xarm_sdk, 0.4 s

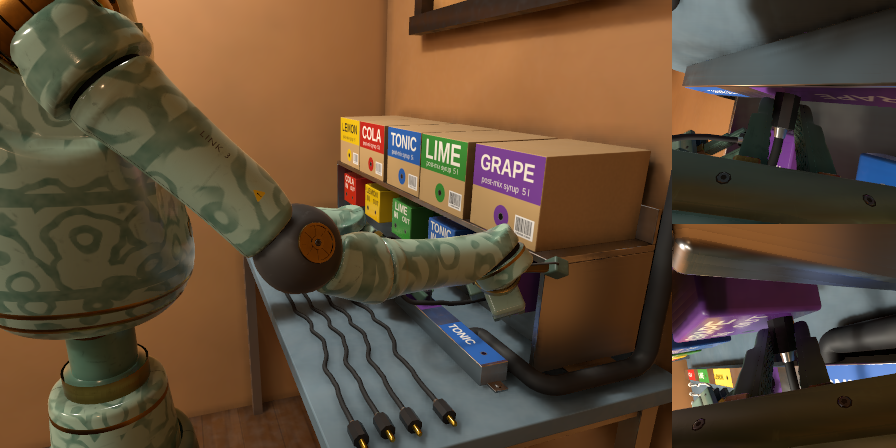R 637 -117 905, 51 60 -61, -1 -71 -70, 20. L 576 26 856, 51 -68 -53, 79 61 -1, 20. Base. Camera 149 -733 1253, 29 91 -28, 95 -31 -1
right.set_servo_cartesian([637.1, -117.2, 904.6, -131.3, -21.4, -23.0])
right.set_gripper_position(152)
left.set_servo_cartesian([575.9, 25.7, 856.2, -179.4, 58.1, 128.1])
left.set_gripper_position(152)
base.move(0.0, 0.0, 0.0)

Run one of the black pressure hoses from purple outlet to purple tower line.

right.set_servo_cartesian([637.8, -117.6, 904.8, -131.2, -21.6, -23.2])
right.set_gripper_position(237)
left.set_servo_cartesian([575.6, 26.9, 856.6, -179.3, 58.2, 128.1])
left.set_gripper_position(237)
base.move(-0.3, 0.0, 0.0)
